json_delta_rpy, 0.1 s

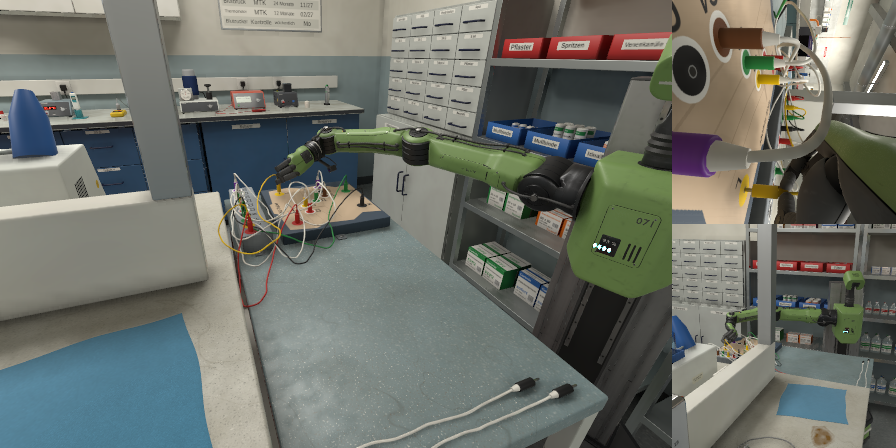R 435 -768 69, 71 -47 -53, 63 75 18, 0, tips 15 37 107, 19 52 108, 7 45 63, -11 43 56. Base. Camera 907 86 411, -57 -69 -45, -77 64 1

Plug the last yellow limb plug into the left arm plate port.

{"arm": {"position": {"x": -0.1, "y": 0.1, "z": -2.6}}}
